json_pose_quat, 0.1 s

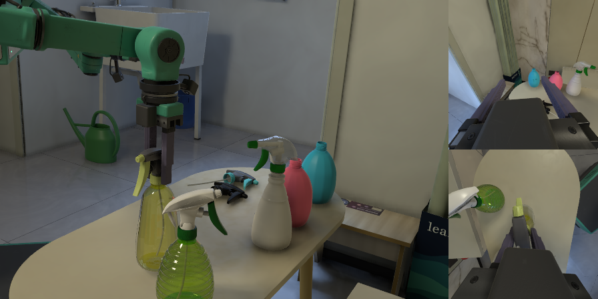R 420 -428 197, 0 0 -100, -58 81 0, 30. L 517 52 330, 94 -30 -17, -31 -95 0, 80. Camera 325 -1291 533, 23 92 -31, 97 -22 6
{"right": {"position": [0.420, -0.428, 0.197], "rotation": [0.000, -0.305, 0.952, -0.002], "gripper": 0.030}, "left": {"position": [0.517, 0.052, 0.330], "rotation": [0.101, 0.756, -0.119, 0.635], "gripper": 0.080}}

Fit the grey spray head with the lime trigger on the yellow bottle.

{"right": {"position": [0.378, -0.447, 0.199], "rotation": [-0.002, -0.305, 0.952, 0.000], "gripper": 0.000}, "left": {"position": [0.516, 0.052, 0.329]}}
